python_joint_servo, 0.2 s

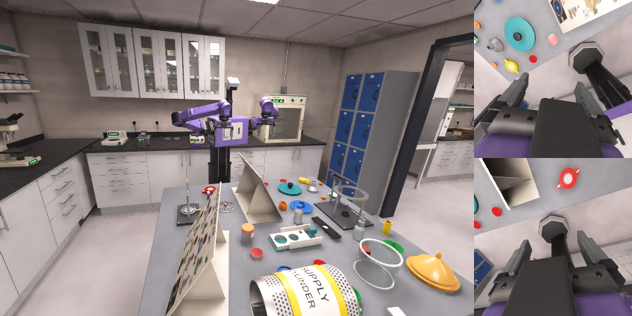R joints 127 60 81 112 -16 -132 125, 421 -241 343, 0 0 -100, -39 -92 0, 94. L joints 117 8 87 60 -18 -138 48, 541 28 372, 1 9 -100, -85 -52 -5, 94. Torso joints 821. Base. Camera 1595 -858 646, -81 50 -32, 52 85 4
right.servo_j([2.211, 1.048, 1.418, 1.951, -0.276, -2.307, 2.185])
right.gripper.move(0.094)
left.servo_j([2.043, 0.136, 1.520, 1.048, -0.310, -2.407, 0.829])
left.gripper.move(0.094)
torso.move(0.821)
base.move(0.000, 0.000, 0.000)

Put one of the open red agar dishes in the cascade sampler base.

right.servo_j([2.210, 1.048, 1.418, 1.952, -0.277, -2.306, 2.184])
left.servo_j([1.882, 0.133, 1.730, 1.000, -0.466, -2.489, 0.722])
